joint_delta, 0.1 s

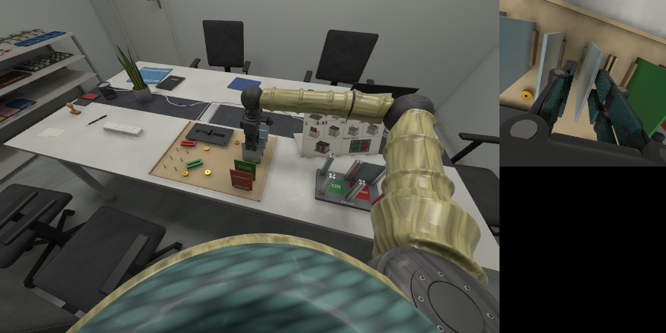R joints 87 48 88 109 -93 -86 1, 705 -187 129, -1 0 -100, -87 50 0, 28. Torso joints 620. Base. Head -15 51. Camera 124 -21 713, 61 -16 -78, -26 -97 0

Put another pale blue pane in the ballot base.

R496499494498495509505500 B500500500 E500500
